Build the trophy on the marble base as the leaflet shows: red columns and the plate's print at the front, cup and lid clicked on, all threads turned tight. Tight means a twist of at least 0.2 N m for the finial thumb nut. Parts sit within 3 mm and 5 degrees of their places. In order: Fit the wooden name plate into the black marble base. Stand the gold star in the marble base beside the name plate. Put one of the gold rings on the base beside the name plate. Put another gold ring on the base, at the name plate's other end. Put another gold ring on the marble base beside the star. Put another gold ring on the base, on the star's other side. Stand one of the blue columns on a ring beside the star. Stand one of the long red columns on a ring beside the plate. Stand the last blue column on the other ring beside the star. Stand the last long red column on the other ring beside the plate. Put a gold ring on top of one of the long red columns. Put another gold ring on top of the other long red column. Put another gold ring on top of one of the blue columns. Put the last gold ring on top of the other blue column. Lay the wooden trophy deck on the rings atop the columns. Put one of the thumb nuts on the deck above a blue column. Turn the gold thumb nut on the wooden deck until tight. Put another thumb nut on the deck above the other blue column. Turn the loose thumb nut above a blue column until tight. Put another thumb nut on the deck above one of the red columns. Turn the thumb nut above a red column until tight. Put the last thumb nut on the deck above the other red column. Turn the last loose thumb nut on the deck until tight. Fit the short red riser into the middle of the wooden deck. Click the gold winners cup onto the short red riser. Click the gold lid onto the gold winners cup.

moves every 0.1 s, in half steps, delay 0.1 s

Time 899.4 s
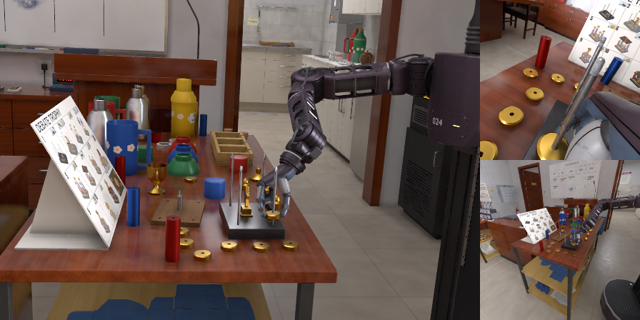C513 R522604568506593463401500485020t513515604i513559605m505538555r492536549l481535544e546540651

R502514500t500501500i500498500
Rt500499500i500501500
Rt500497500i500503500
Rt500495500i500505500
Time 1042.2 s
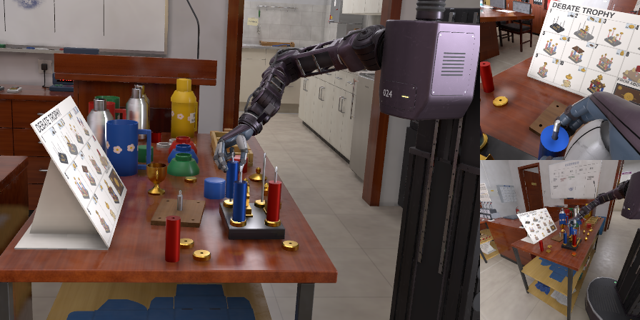C513 R497587599509586450401501485022t514521604i520556606m505556605r491536547l482535543e534529687

R504506501t500499500i500501500m500501500
Rt500497500i499503500m500503500
Rt500495500i499504500m500505500
Rt499492501i499511499m500509500r500500503l500498502
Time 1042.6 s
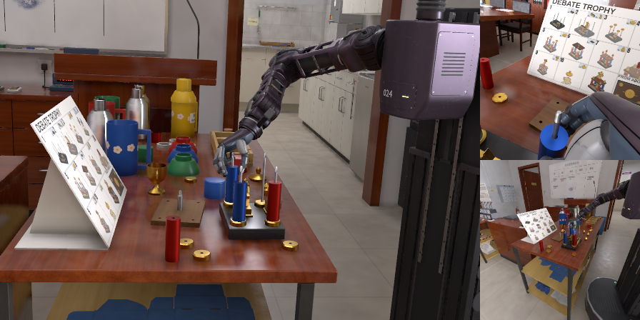C513 R498589600509586450401501485026t514520604i521559606m505558606r491536547l482535543e534530687

Rt499495501r500499503l500499502
Rt499497500i500504499m500504500r500498506l500498504
Rr500500503
Ri500498500r500500503l500500502
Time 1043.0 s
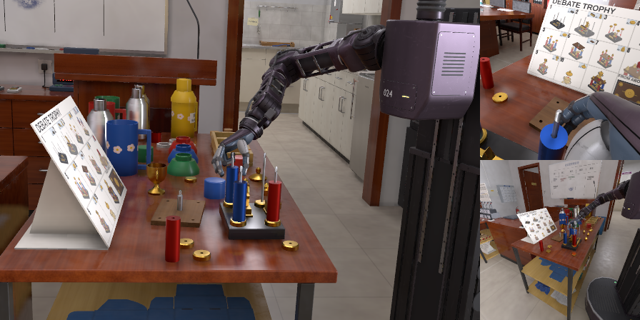C513 R498589600509586450401501485042t514513605i520568605m505567606r491534551l482534545e534530687

Rt499500500l501500501
Rr500500502l501500501
Rl500500501
Rl500500501
Rr500499501l500500501
hold
R501476496l501500501
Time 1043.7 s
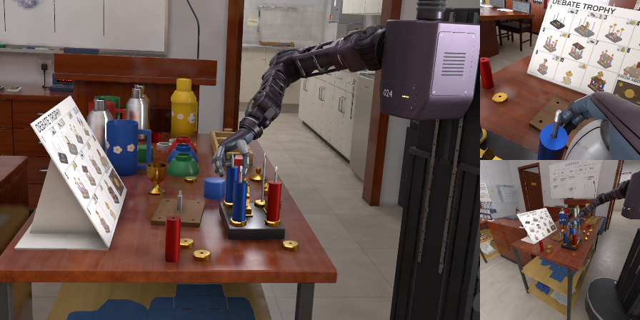C513 R498589600509586450401501485041t513513605i520566605m505567606r491534555l482533549e534530687

R498436492
R490422471506494501500t500499500
R477444437513486502500
R466478411517482503500
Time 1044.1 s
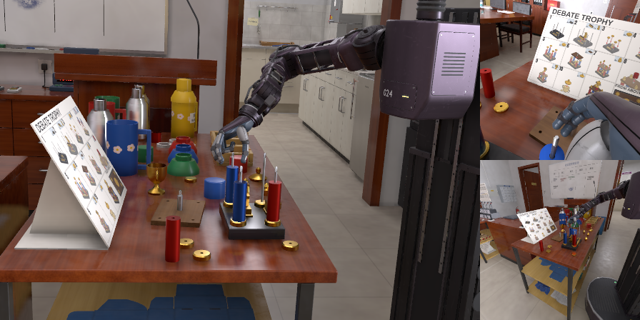C513 R497579598509587451401501483041t513513605i520566605m505567606r491534555l482533550e533527687

R460502400519480504500
R462514400522480506500e439516396
R464518401520480508500
R462518400520480510500
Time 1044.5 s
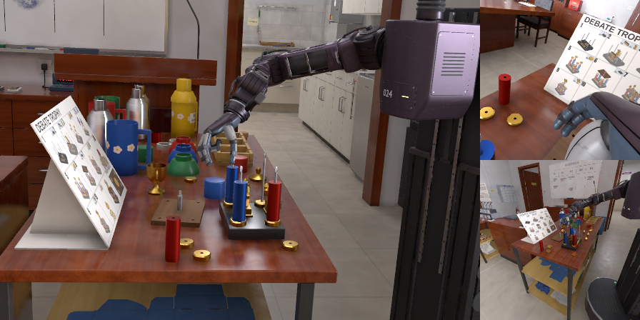C513 R489578578513593465405502470042t512512604i520566605m505567606r491534555l482533550e520531667

R462518402518480511500
R464518401518480511500i500501500m500501500
R464518399518480511500
R462520402516480511500
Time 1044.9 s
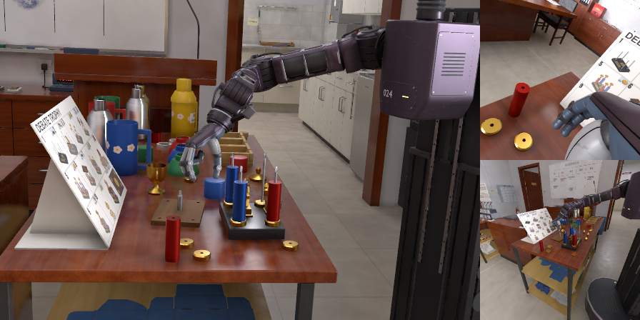C513 R481582558511597481410501456042t512512604i520567605m505567606r491534555l482533550e512533643

R462520402517480513500
R464520403517482513500t500499500
R464520403515482515500
R473516424511484514500
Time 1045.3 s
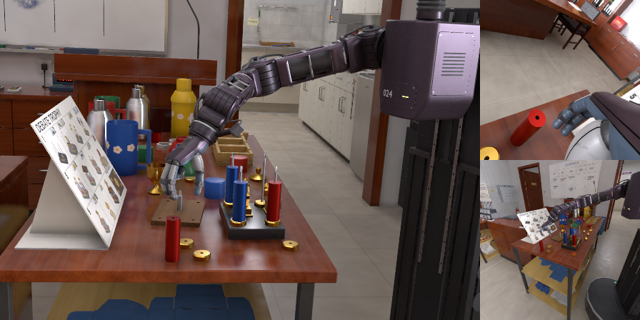C513 R473587537506600495418502443043t512512604i520567605m505568606r491534555l482533550e513532616

R486508462
R496502491
hold
hold
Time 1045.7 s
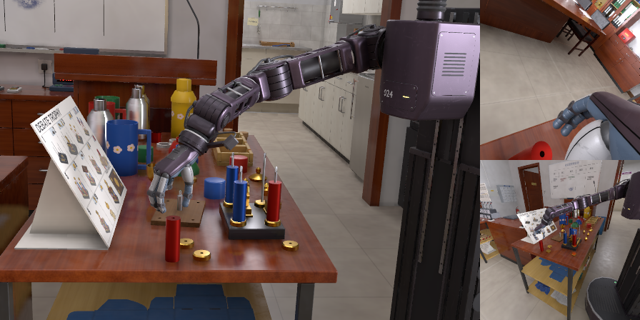C513 R469588527500600500422500437044t512511604i520567605m505568606r491534555l482533550e519532601

hold
hold
R502500502
R502500502502500500500
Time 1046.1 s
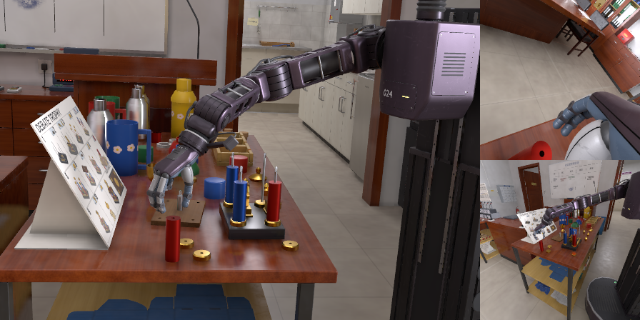C513 R469589527500600500422500437044t512511604i520567605m505568606r491534555l482533550e519532601

R502500502
hold
hold
R502522500
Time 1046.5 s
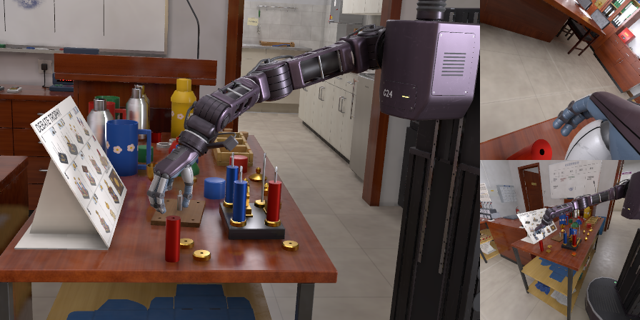C513 R469589528500600500422500437044t512511604i520567605m505568606r491534555l482533550e519532601

R502544500
R502550500
R502540500
R502522500
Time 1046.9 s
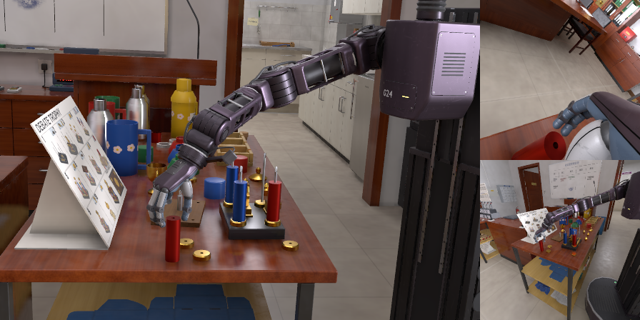C513 R469597528500600500422501437044t512511604i520567605m505568606r491534555l482533550e521536598

R502508500
hold
Rt500505500i500495500m500495500
hold
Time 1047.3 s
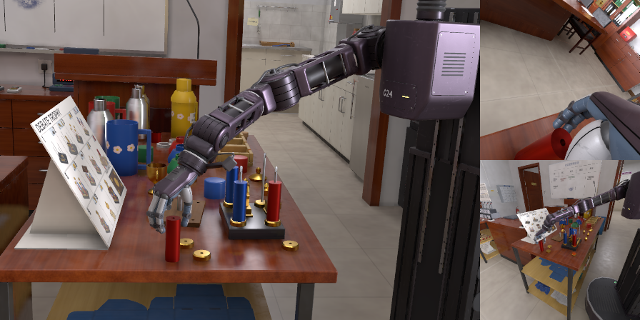C513 R469599528500600500422500437043t512511604i520567605m505567606r491534555l482533550e523537596

Rt500505500i500495500m500495500
Rt500504500i500494500m500494500
Rt500504500i500495500m500495500
Rt500504500i500494500m500494500
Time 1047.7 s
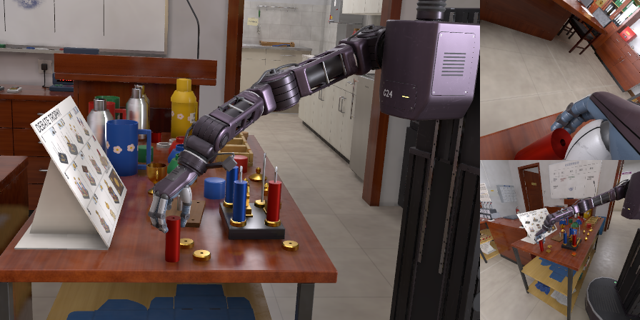C513 R469599527500600500422500437032t513517605i520561605m505561606r491534555l482533550e523537596

Rt500504500i500494500m500494500
Rt500500499i500496500m500494500
Rt500503499i499498499m500499499
Rt501509499i499497499m500498499r500500499
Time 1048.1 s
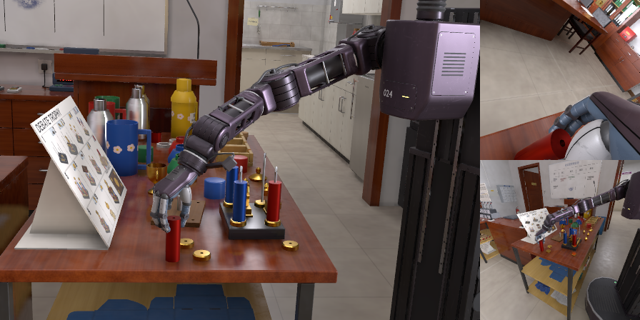C513 R469599527500600500422500437025t512517605i520555606m505554606r491534555l482533550e523537596

Rt501514498i499496499m500497498r500500497l500500498
Rt501514497i499494498m500495498
Rt501514497i499492498m500493498
Rr500500498l501500498
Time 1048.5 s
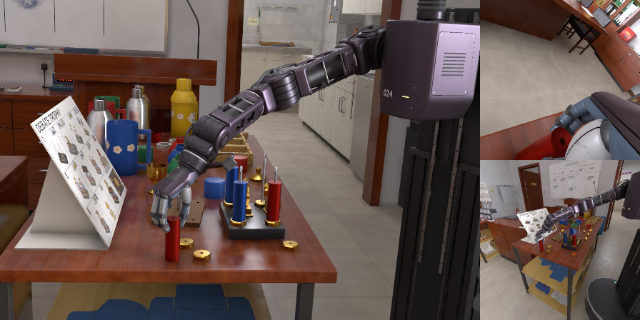C513 R469599528500600500422500437023t513520605i520556606m505555605r491534553l482533548e523537596

Rt500509498i499493498m500495498r500500498
Ri499494499r500500498l501500498
Rr500500498l500500498
Rm500496499r500500498
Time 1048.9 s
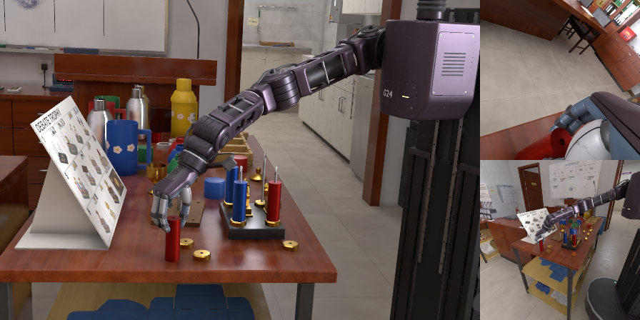C513 R469599528500600500422500437023t513519605i520555606m505554605r492533551l483533546e523537596

R504492499
R504482499500498500500
R502462500500494500500t501510498r500501499l500501499e484476520
R502440500498490500500
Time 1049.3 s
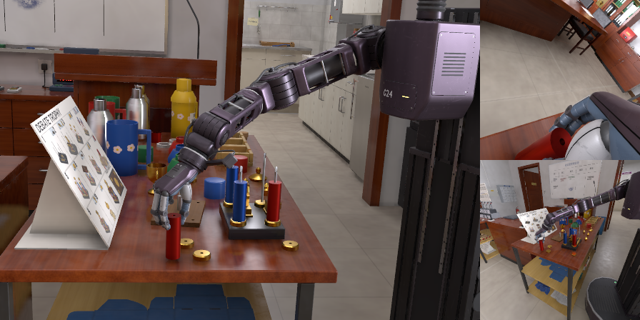C513 R469597527500600500423500437023t512520605i520555606m506555606r492533549l482533545e522536597

R502420502500488500500
R502402502500484500500r500501499l500501499
R508398511500478500500t501512498m499495498
R519398523500476500500t501513497i499493498
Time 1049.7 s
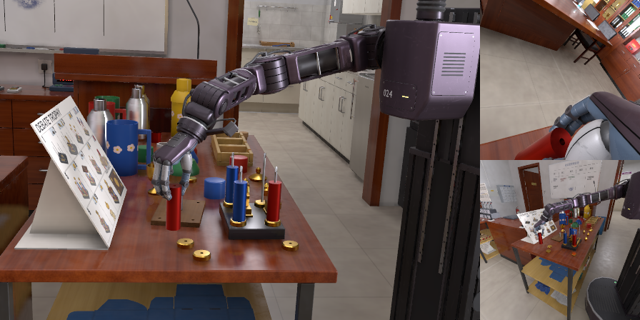C513 R469579528500600500430500429023t513520605i520555606m506555606r492535548l482535543e517529603

R531414543500474498500t501514497i499492498m500494498r500501499e470456575
R543436561500474498500
R552456577500476498500
R558468584500478498500
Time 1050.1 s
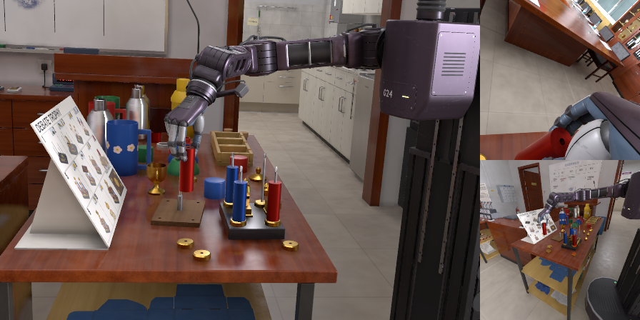C513 R476563538499600500444499417022t513520605i520555606m505554606r492536547l482535543e510520619

R560476586502478498500
R561482584502478498500
R561482584500480498500
R560482586500480498500e519488596
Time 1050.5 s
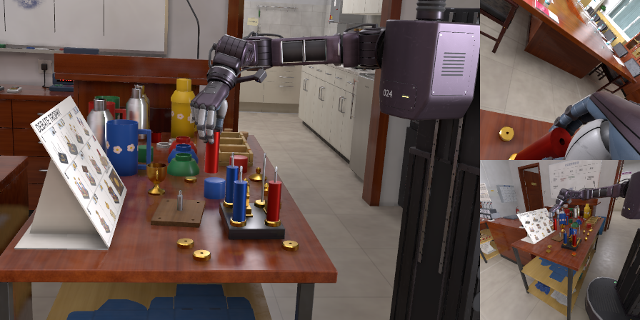C513 R487558556500600499457499410022t513520605i520555606m505554606r492536547l482535543e509519641

R560480588502478498500e525486597
R562480588502478498500e531486594
R560482586502478498500e536488589
R558480584502480498500e541484584
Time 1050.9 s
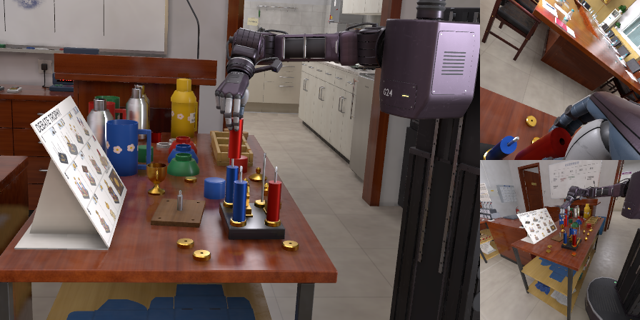C513 R500554575500600499472499404022t513520605i520555606m505554606r492536547l482535543e514516661

R560480584502480498500
R560482586502478498500
R557496580500476498500
R548522568500476498500
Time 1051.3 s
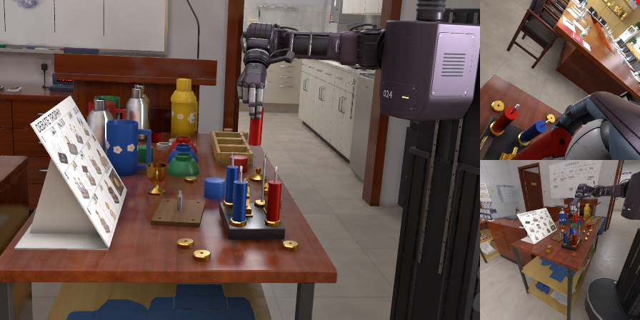C513 R510550591500600499485499401022t513520605i520555606m505554606r492536547l482535543e524513679

R531528545502482498500
R514516520502490498500
Rt501512497i499493498m499495498
Rt500510498i499494498m499496498
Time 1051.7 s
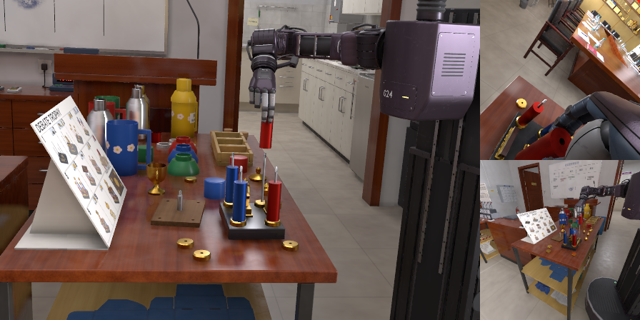C513 R517554602501600499498499400022t513520605i520555606m505554606r492536547l482535543e532514689

R502500498m500496498
R502502498
R502512498500500498500
R502522498
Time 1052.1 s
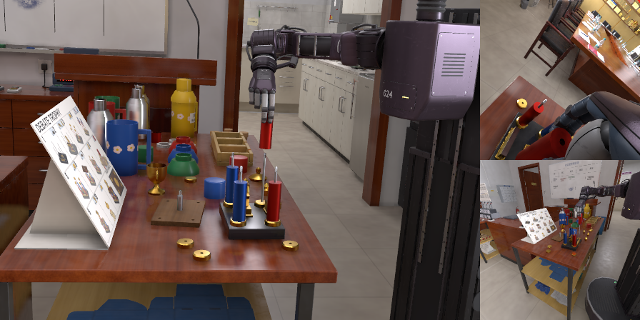C513 R517555602501600499498499400023t512520605i520555606m505555605r492536547l482535543e532514689

R500522498
R502516498
R502508498
hold
